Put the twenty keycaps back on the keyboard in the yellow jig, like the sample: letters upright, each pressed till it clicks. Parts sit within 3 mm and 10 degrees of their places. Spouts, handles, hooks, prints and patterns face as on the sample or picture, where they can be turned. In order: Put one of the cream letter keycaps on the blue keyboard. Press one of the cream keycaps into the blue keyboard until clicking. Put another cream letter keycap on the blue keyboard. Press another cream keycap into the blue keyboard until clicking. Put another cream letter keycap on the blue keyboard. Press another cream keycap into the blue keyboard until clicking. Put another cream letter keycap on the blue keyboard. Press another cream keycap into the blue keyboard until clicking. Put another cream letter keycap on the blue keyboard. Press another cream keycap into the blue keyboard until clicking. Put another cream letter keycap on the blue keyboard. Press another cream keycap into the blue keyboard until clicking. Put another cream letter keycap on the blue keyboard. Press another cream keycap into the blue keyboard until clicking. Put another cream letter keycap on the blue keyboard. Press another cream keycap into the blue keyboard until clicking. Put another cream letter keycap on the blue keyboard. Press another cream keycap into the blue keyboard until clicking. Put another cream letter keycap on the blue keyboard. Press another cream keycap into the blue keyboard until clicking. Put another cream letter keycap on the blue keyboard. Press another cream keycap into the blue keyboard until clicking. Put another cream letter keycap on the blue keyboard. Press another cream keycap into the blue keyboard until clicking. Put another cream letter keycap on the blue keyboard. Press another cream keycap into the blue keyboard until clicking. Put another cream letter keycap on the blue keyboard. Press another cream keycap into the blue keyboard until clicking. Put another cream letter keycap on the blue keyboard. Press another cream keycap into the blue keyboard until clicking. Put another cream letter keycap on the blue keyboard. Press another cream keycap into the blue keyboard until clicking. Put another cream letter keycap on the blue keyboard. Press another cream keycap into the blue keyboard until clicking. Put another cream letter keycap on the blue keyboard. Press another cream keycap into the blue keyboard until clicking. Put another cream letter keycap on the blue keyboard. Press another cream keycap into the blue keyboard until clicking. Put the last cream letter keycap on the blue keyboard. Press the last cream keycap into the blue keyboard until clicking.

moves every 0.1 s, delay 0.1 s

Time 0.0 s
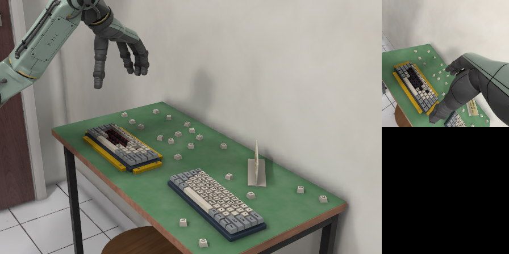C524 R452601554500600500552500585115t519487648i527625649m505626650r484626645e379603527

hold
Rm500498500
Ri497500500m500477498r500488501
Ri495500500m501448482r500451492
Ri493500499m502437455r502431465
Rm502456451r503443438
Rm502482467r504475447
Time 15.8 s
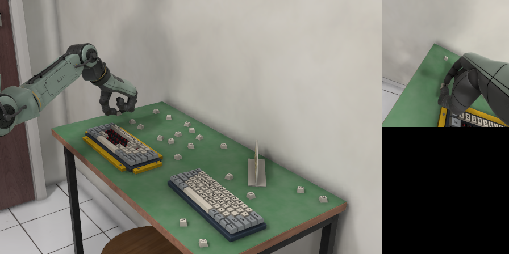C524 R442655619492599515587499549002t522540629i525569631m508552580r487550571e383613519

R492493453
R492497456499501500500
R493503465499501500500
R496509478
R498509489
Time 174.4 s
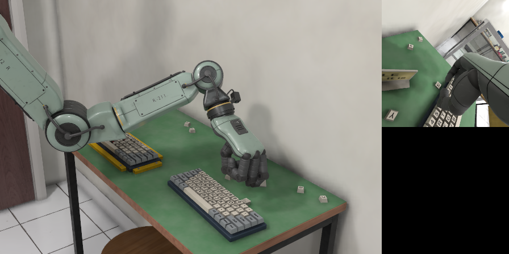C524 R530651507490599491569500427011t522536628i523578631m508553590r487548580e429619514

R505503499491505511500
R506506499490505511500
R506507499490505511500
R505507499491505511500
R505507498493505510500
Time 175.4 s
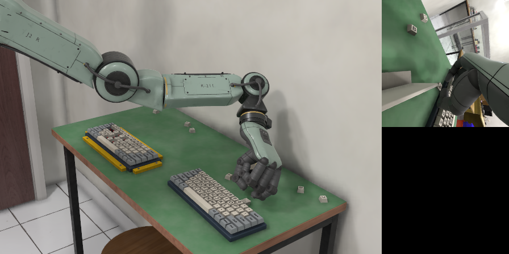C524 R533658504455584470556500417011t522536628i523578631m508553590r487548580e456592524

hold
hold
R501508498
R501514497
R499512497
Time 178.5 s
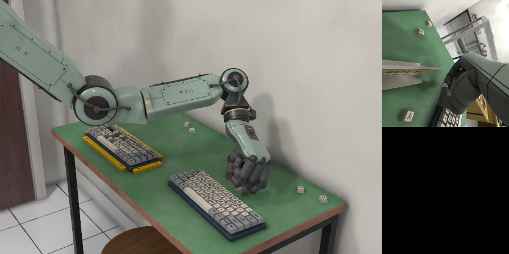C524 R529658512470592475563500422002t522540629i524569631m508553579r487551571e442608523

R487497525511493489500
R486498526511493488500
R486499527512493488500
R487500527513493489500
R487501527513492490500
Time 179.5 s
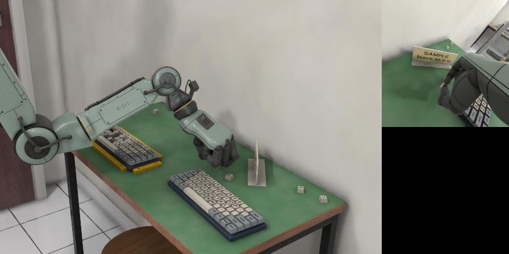C524 R517658543512598518582500443002t522540629i524569631m508553579r487551571e407629516

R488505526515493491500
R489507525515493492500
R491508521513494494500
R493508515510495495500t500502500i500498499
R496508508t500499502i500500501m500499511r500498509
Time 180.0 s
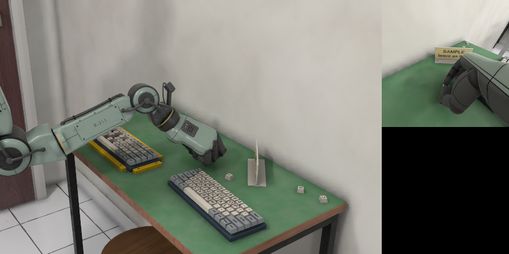C524 R511661558522587544589500455000t522543627i525566630m508553579r487551571e393633511

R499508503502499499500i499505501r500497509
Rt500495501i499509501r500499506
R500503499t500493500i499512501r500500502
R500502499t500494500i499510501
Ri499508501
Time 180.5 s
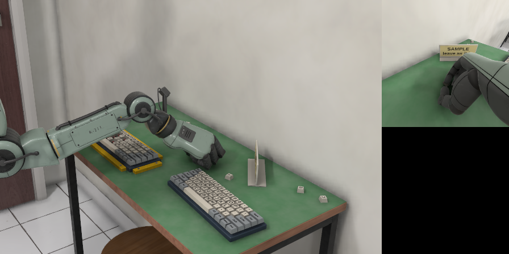C524 R511663560524584549590500457004t522539629i524573630m508552590r487548579e390634510

Ri499505501
Ri499503501
R499497497497500502500i499502501
R497491494494500503500i499501501
R497487494492500504500i500499501
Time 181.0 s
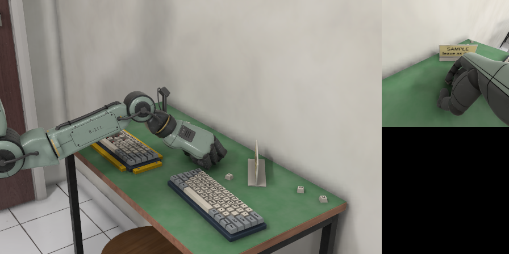C524 R510663560523585548590500457012t522535629i523580631m508552590r487548580e390634510

R498487495491500505500i500497500
R499492497494500503500
R500498499
R500500500
hold
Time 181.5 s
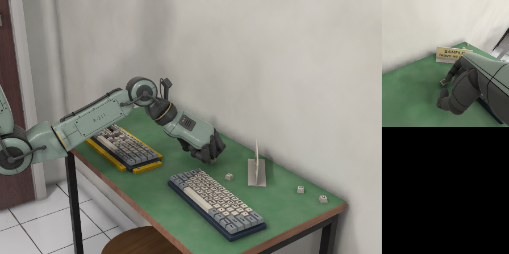C524 R509658557518591538590500457011t522535629i523578631m508552590r487548580e394633512

hold
R502497500500496500500
R503493499500492500500
R505493497501488500500
R506496497502484500500
R506499497502482500500
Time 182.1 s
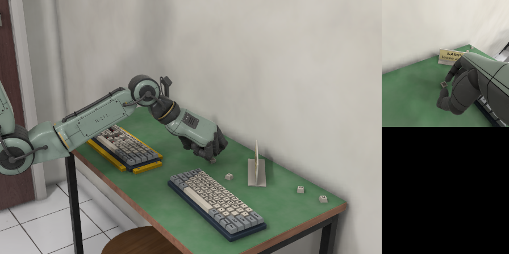C524 R510656557514591540594500467011t522535629i523578631m508552590r487548580e395633511

R506500496502482500500
R507501496502482499500
R507501497502483499500
R506502497501483500500
R506503497501482500500
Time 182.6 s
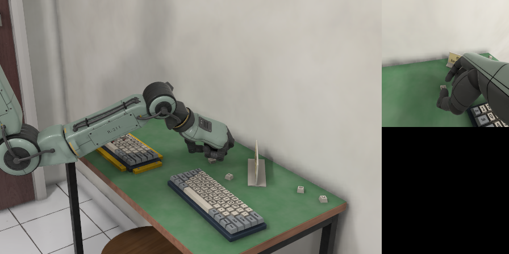C524 R513656555500589545600500501011t522535629i523578631m508552590r487548580e402631509

R507505497502482500500
R507505498502483500500
R505506498501485501500
R504507498501489501500
R502505499501494500500
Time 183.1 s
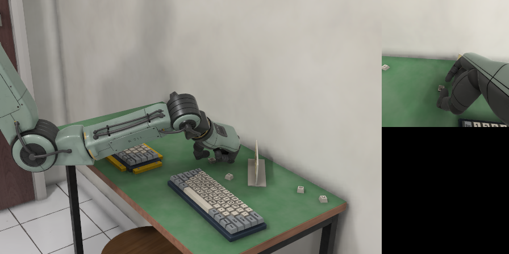C524 R515659554484588545594500533011t522535629i523578631m508552590r487548580e413628507

hold
hold
R500505504
R500510508
R499510507
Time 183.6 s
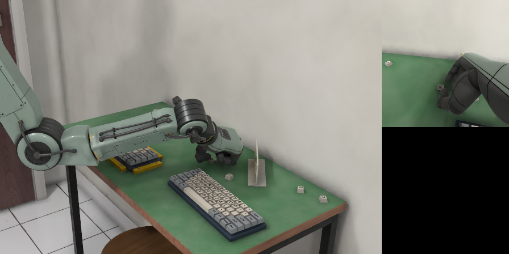C524 R516661554482588545593500538011t522535629i523578631m508552590r487548580e416627507

R498507504
hold
hold
Ri501498500
R500500501t500503500i501494500
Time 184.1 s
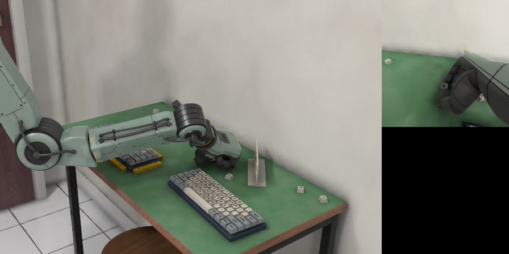C524 R516664556482588545593500538011t522535629i523578631m508552590r487548580e415627507

hold
R500500500t500503500i501494500
Rt500502500i501494500
Rt499502500i500494500
Rt500499499i500499499
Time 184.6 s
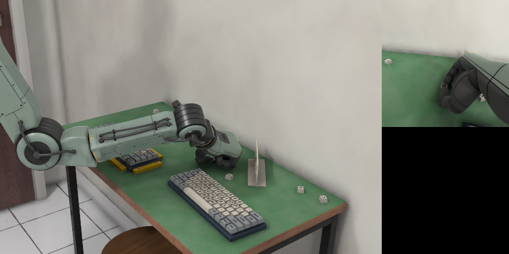C524 R516664556482588545593500538003t523538629i525570632m508552590r487548580e415627507

Rt500501498i500498498m500500497r500500497
Rm500499496r500500496
Rt500504499i500496499m500500496
Rm500500496r500500497
Rm500500496r500500497
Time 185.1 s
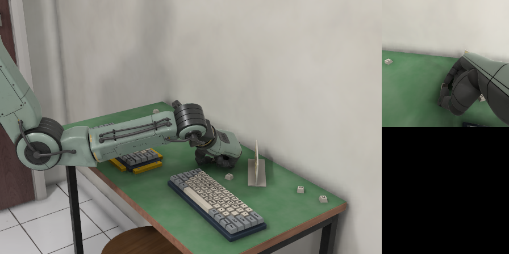C524 R516664556482588545593500538003t522538628i524568631m508552585r487548576e415627507

Rt501504499m500500496r500500497
R500500500499500500500m500500497r500501497
R500496501496500498500m500501497
R499492502492500496500r500501498
R499492503488500495500t500504499i501496498r500501499
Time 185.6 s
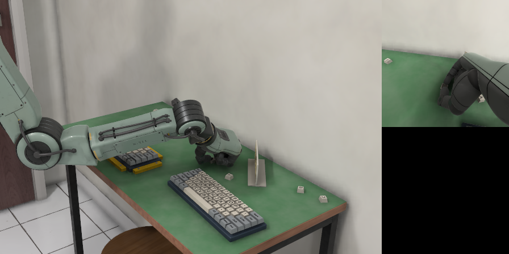C524 R516663556484590541593500538003t523539629i524568631m508553580r487549571e415627508

R499493503485500494500
R499494503484500493500
R499495503483499493500m500500501
R499497503483500493500
R499497503484500493500m500501500
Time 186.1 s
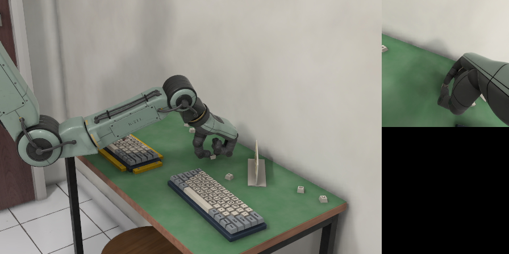C524 R516660557495599513593500538003t522539629i525568631m508553580r487550570e413628512

R498498503484500494500m500500499
R498498503483500494500
R499499504483500493500m500500501
R499499504484499493500m500500501
R498500503484499493500r500500501
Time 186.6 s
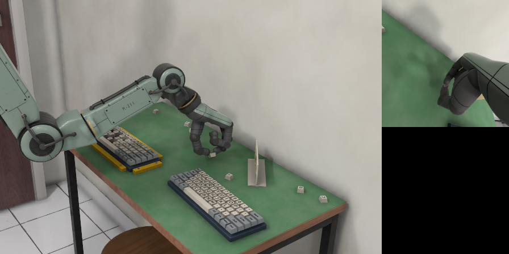C524 R516659557507598482593500538003t522539629i525568631m508553580r487550570e410628518

R499500502483500493500t500503499i500497499m500500501
R499501503483500493500r500500502
R499501503484500493500m500500502
R499502503484500493500t500503498
R499503503484500493500
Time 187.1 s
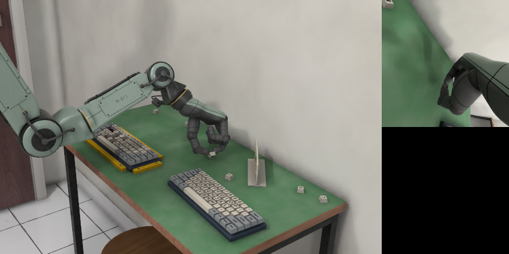C524 R515658557519586453593500538003t522539629i524568632m508553581r487550572e408628524

R499503503483500493500
R499504502484500493500
R499505502486500494500
R499506501489499495500
R500507501
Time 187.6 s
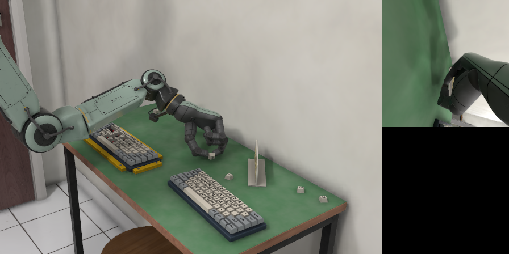C524 R515660557528566431593500538003t522539629i524568632m508553582r487550573e406627529

R499507500498500500500t500502499
R500504499t500501500i500499500
Rt500499500i500501500
hold
Rt500498500i500502500
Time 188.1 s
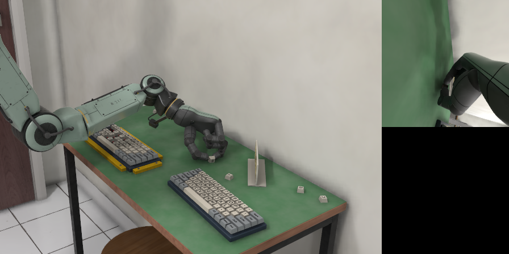C524 R515662557529563428593500538003t522538629i524569632m508553582r487550573e406627529

Rt500496500i499507499m500500503r500499503
Rt500494500i499509499r500499505
Rt500497500i499506499r500499505
Rm500500505r500499504
Rt500502500
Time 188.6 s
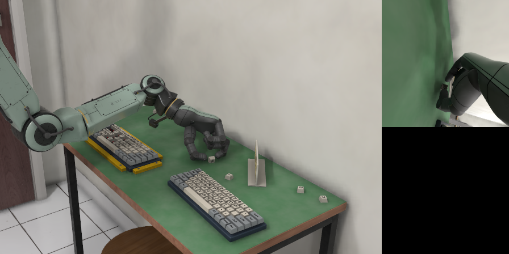C524 R515662557529564428593500538013t522533629i523577631m508553585r487549578e406627529

R499499501501500500500
R499493503505500501500
R498486504509500504500
R499483503513500506500
R499485502514500506500
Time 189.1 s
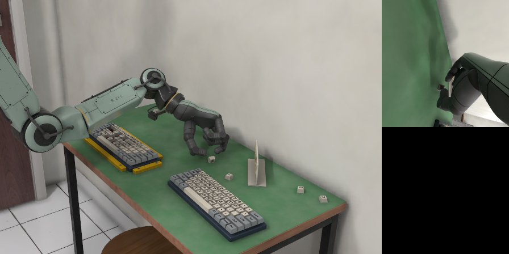C524 R515658559527571435592500538011t522535629i523578631m508553589r487548579e406627529

R500492501509500504500
R500497501
hold
hold
R500497498504501501500
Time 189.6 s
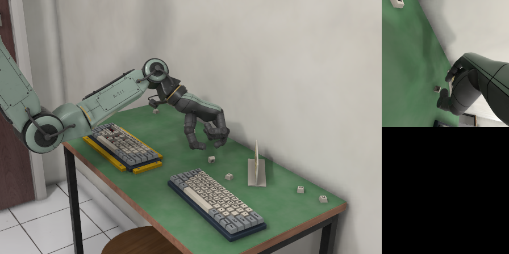C524 R514656560523579443592500538011t522535629i523578631m508553589r487548579e407627527

R501493497509501503500
R502493496513501506500
R502495495516502507500
R502498494517502507500
R501500494517502507500
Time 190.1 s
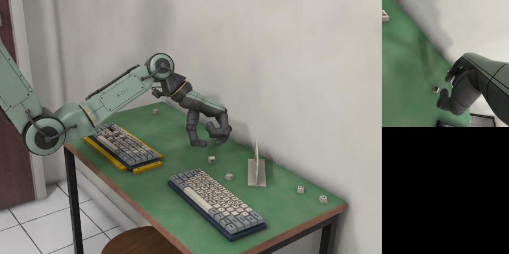C524 R515654559515591461593500536011t522535629i523578631m508553589r487548579e409627525

R501500494518502507500
R502500494518502506500
R502501494517502506500
R502502494517503506500
R502503494518503506500
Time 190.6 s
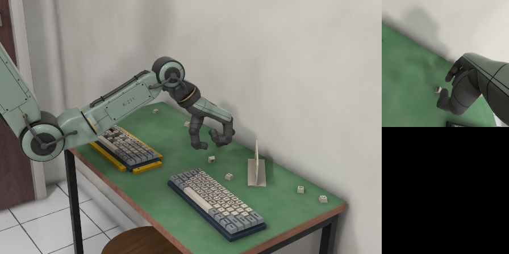C524 R515654557502600493595500532011t522535629i523578631m508553589r487548579e411627518

R501504494518502506500
R501505494518502506500
R502505494518502506500
R502506494517502506500
R501507494517502505500
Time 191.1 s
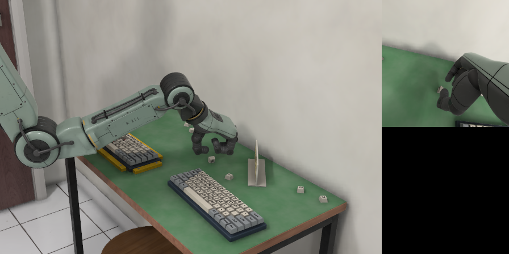C524 R515657555492596527596500528011t522535629i523578631m508553589r487548579e412628511

R500508495515502504500
R501509496512501503500
R501506498
R500502499502501501500
hold
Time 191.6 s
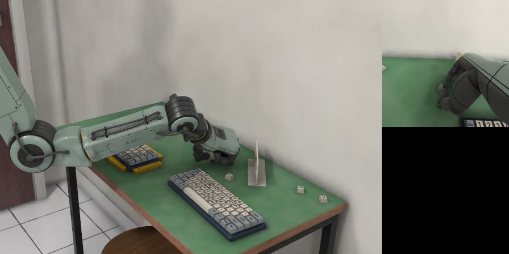C524 R516660554487588546596500527011t522535629i523578631m508553589r487548579e411629507

hold
R500504504
R501509508500499499500
R500509508
R499506504
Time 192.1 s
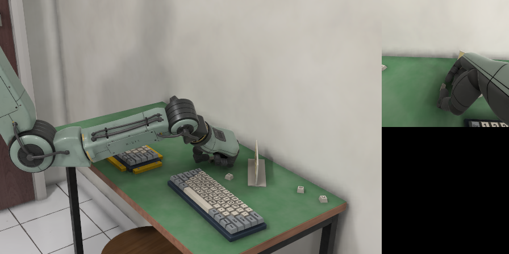C524 R516662556487588546596500527011t522535629i523578631m508553589r487548579e411629508

R499503502
hold
R500500500
Rt500501500i500498500
Rt500504500i501495500
Rt500504500
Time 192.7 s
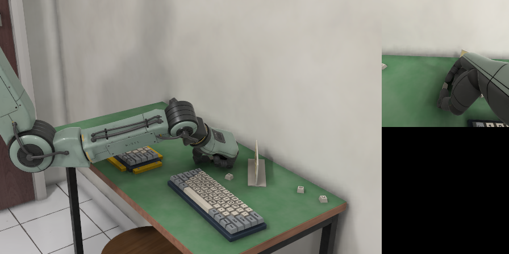C524 R515664557487588546596500527010t522535629i523576631m508553589r487548579e410629508

Rt500504500i500495500
Ri500495500
Ri500495500
Rt500498499i500499499
Rt500501498i500498498m500500497r500500498
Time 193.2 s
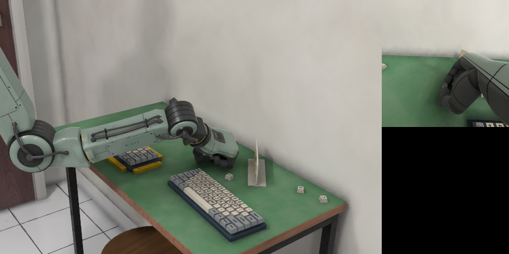C524 R515664557488588546596500527004t522539629i524570631m508553589r487548579e410629508

Rm500500496r500500496
Rt501504499i501497499
Rm500500496r500500496
Rm500500496r500500497
Ri500497499m500500496r500500497
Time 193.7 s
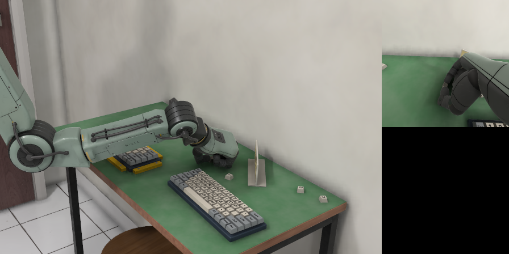C524 R515664557487588546596500527003t522539628i525569630m508553584r487548574e410629508

R500499500499500500500t500503499m500500496r500501497
R500496500496500499500
R500493501491500498500
R499492503487500497500r500501499
R500493503484500495500
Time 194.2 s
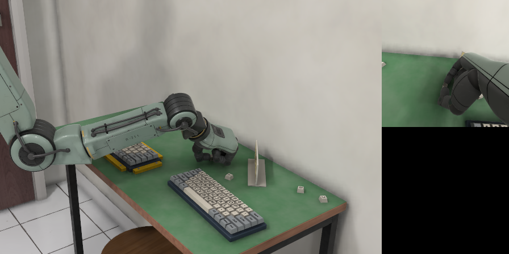C524 R515662557489592538596500527003t522539628i524569630m508553579r487549571e410629509

R500494503483500495500
R499495503483500495500
R499496503483500495500
R499498503483500495500
R499498503483500495500
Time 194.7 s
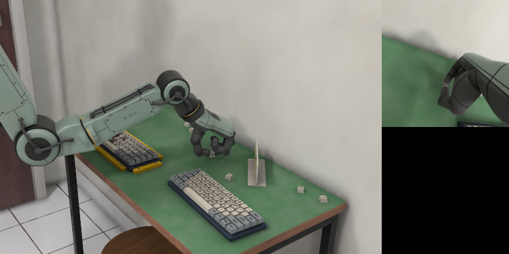C524 R515659557498600507596500526003t522539628i524569630m508553579r487550570e410628514

R499499503482500496500
R499499503483500496500
R499499503483500495500
R499500503483499495500
R499500503483499495500
